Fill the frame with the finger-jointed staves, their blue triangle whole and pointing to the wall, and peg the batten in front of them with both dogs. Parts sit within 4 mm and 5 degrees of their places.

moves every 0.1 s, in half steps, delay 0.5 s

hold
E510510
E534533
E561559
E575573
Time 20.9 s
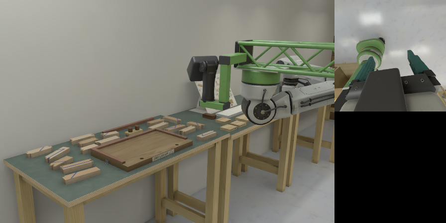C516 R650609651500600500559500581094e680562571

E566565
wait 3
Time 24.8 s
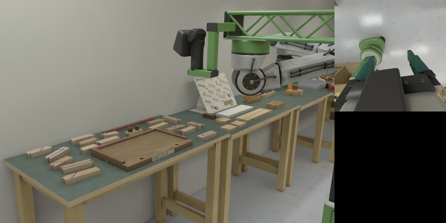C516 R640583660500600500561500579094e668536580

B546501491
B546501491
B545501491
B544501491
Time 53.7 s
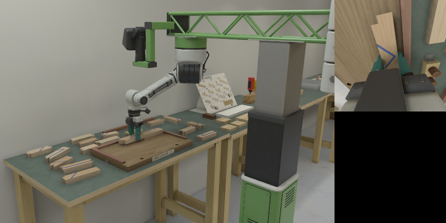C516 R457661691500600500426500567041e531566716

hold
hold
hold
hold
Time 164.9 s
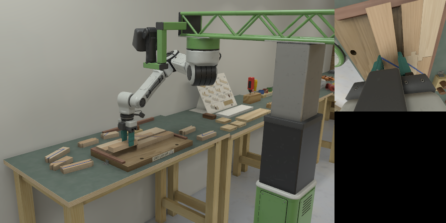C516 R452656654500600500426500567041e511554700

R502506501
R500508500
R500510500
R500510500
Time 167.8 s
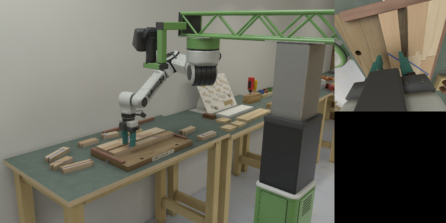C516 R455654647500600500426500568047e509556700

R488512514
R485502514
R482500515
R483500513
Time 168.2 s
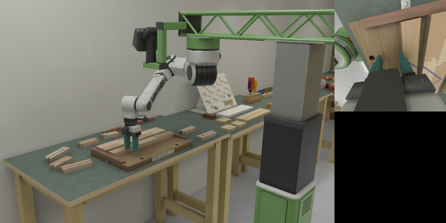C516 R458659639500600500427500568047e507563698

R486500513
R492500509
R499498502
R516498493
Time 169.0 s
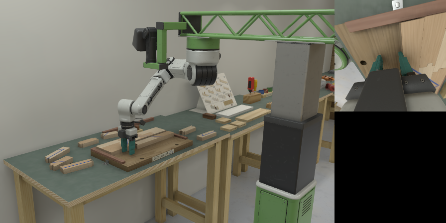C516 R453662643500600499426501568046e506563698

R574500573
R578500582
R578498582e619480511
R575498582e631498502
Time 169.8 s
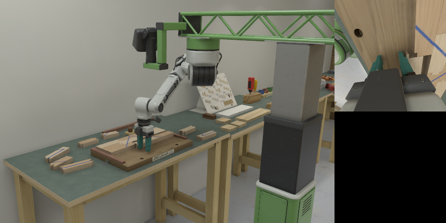C516 R477662659500600500426500568047e537557704

R554498563e571494477
R532500549
R509500536
R494500527
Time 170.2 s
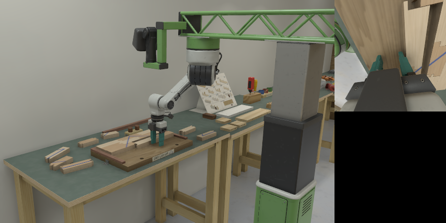C516 R493662676500600499426501568047e564557701

R487498523
R485498522
R486500520
R490500517
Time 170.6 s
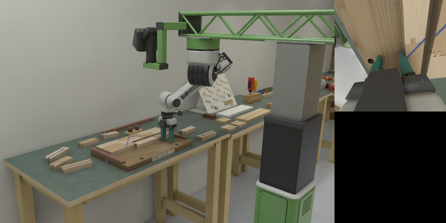C516 R503662689500600499426500568047e573555698

R496500511
hold
R497500510
hold
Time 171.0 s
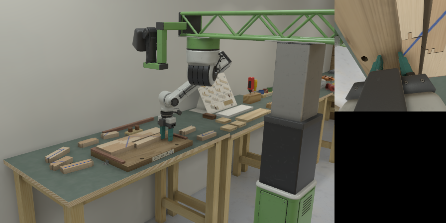C516 R501662692500600499426501567046e571555699

hold
R508500493
R517500475
R505500452
R479498437
R451500428
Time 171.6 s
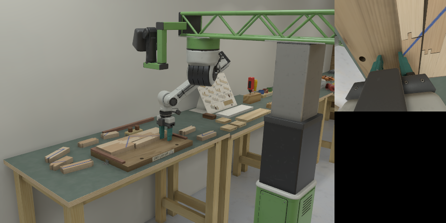C516 R500662693501600498426501567045e570554699

R436500424
R434500427
R443498439e427530514
R456500465
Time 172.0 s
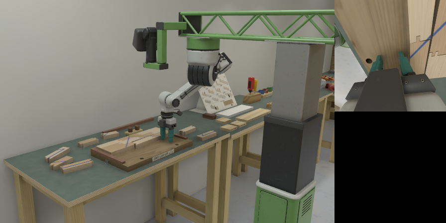C516 R500662684500600500426500568047e571558699

R465500489
R474500506
R478498510
R480498511
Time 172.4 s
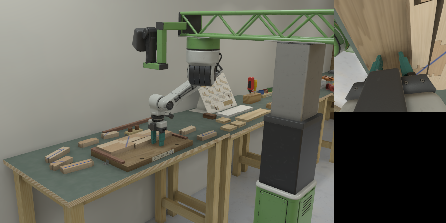C516 R487662670500600500427500568047e557566702

R483500509
R492500507
R495500504
hold
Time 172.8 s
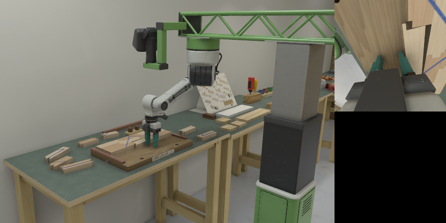C516 R480662669500600500426500568047e551567703

hold
R504500498
R508496493
R509480492
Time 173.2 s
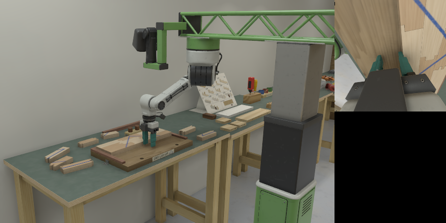C516 R478662670501600499426501568046e549567703

R506460494
R490448490
R471446483500498500509
R438460471500496500500
R412474461500496500500e395496502
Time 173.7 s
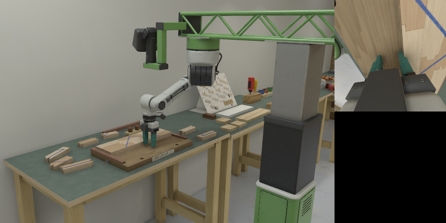C516 R479661669500600500426500568047e550566703

R395488453500494500500e376502495
R391496453500492500500
R388500454500492500500
R388500454500490500500
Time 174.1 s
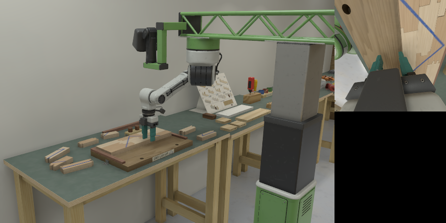C516 R475651667500600500426500567047e543561704

R391500453500490500500
R391498453500490500500e394510455
R391498453499490502500e397502450
R389500452499490502500
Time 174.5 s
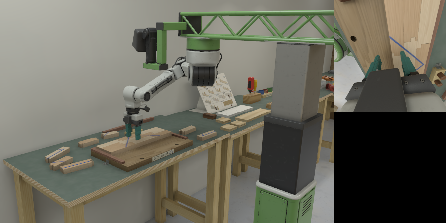C516 R453649657500600500423500563056e517563702

R390500455500490500500
R390496455502490501500
R391500453501490503500e413506422
R390500455501492503500e417504415
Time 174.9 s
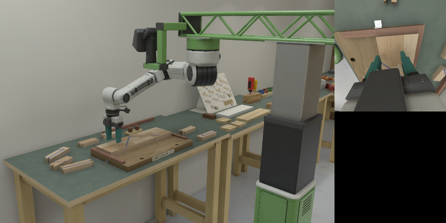C516 R429648647501600500418501558056e494565692

R392500456499492502500e422508407
R398504457500492500500e427514398
R414510464e443514402
R434514474501496503500
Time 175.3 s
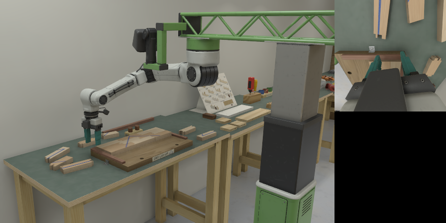C516 R405649637501600500414501551056e474567677

R461516487
R481518496
R493512500
hold
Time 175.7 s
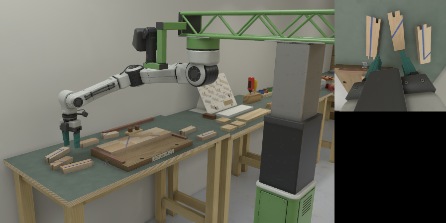C516 R383649627501600499411502546056e458570656

hold
hold
hold
R502522501
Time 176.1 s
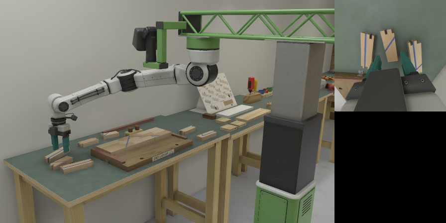C516 R375653625500600499411501545056e455572648

R503544502
R503558499
R502556501
R500548500
R500534500
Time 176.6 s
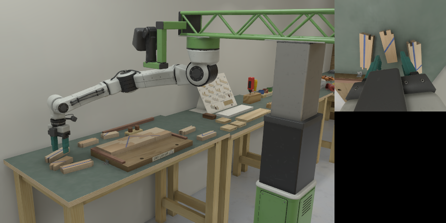C516 R375653625500600500411500545056e455573647

R501518498
R500506500
hold
R500500500500500500460
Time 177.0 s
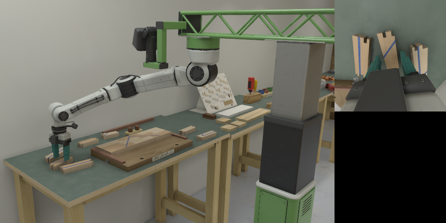C516 R375665625500600500411500545056e455581643

R500498500500500500460
R500498500500500500460
hold
R502500501500500500460
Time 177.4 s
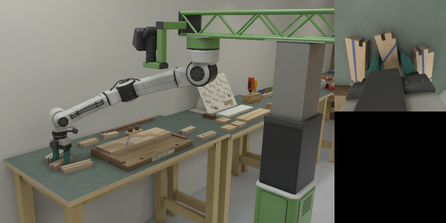C516 R375669625500600500411500545056e455582641

R501500498500500500460e496492502
Re497492501
hold
R502500501
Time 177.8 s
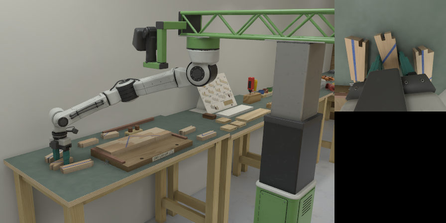C516 R375669625500600500411500545041e455582641

hold
hold
R502478501
R502454501
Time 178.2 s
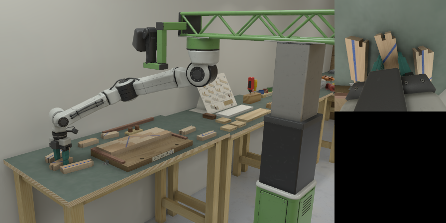C516 R375669625500600500411500545041e455581642

R501430503
R510420506
R537428519500502500500e524454574
R565446535e543456597
R588470551498504499500e561472607
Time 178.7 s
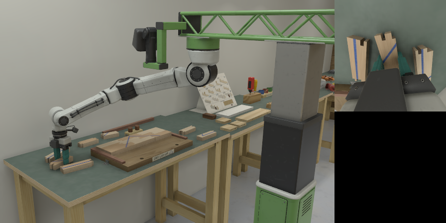C516 R376664625500600500411500545041e455579644

R601488556499504497500e576484604
R608496560501506498500e582484598
R609498559500506500500e587490589
R609500559498506499500e592494581
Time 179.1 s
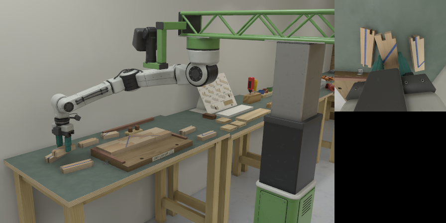C516 R383650629499600500411499546041e461569660

R608500560498508499500e597492572
R608502560499508497500e599490564
R608500560501508498500e603488557
R607500559500508500500e607486550
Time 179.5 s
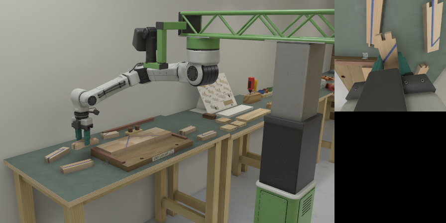C516 R405648641500600500413499550041e478566681

R607500559500508500500e611486543
R607500559501506498500e609482535
R608500558499508497500e616486528
R607498559498508499500e618480520
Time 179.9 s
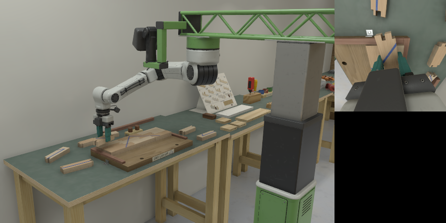C516 R428649654500600500416500554041e499564695

R607498559500508500500
R607500559501506498500
R607498559501506498500
R607500559500508500500e618472487
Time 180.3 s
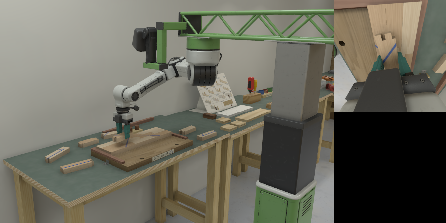C516 R451649667500600500419500559041e524561703

R605500558500508500500
R605502558500506500500
R600506555500504500500
R582512545501504498500
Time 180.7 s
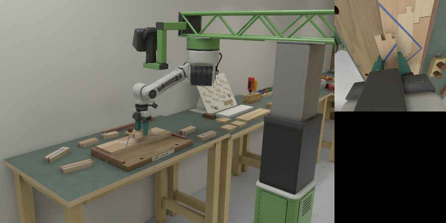C516 R474649680500600500422500563041e550557704

R561518535
R533522519
R513520505
R502514501
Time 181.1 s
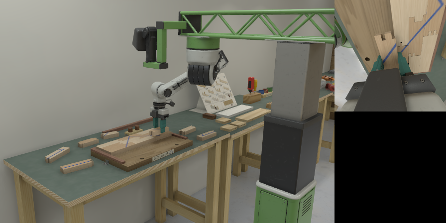C516 R497649692500600500425500567041e573552698

hold
hold
hold
R501498498499500502500
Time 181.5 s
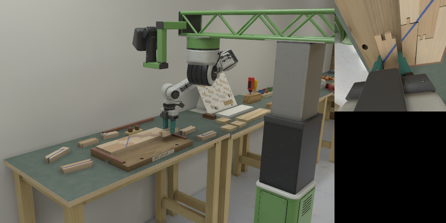C516 R505654697501600500426501567041e580553695

hold
hold
hold
R499502502
R501506503
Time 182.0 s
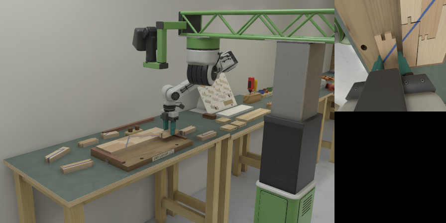C516 R505654697500600500426500567041e580554695

R502508504
R505508503
R503510502
R502512501
R500510500
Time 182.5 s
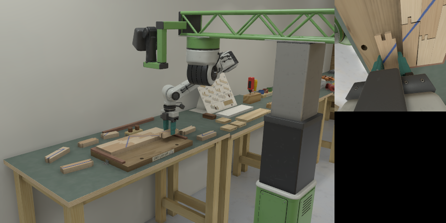C516 R505655697500600500426500568041e580554695

R499510502
R499510502
R500510500e494502503
R503508499
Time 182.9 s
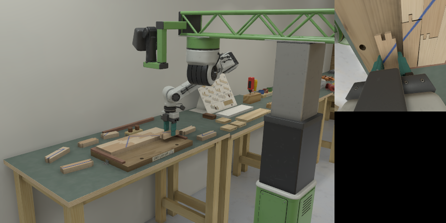C516 R506657698500600499426500567041e580556695

R503508502
R502508501
R500508500500500500510
R500506500500500500506
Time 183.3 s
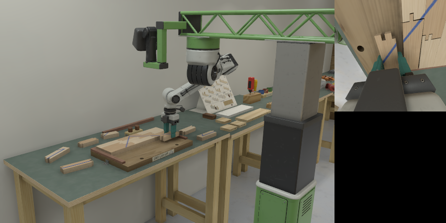C516 R506660698500600500426500567041e580557695

hold
hold
hold
R500498500
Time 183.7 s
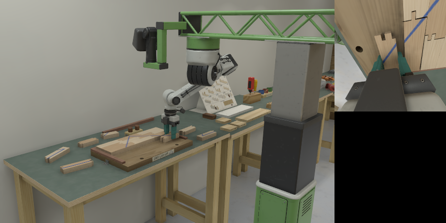C516 R506662698500600500426500567041e579558695

hold
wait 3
R500478500
R501458503
R508446514
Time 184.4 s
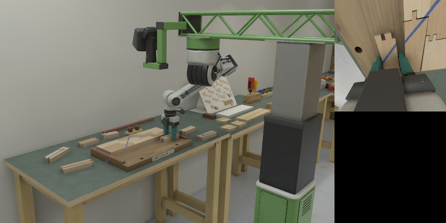C516 R506662698500600499426500567047e579559695

R519446532500500500509
R536458562
R548476588500498500500
R557490602
R559496606500496500500e508488493
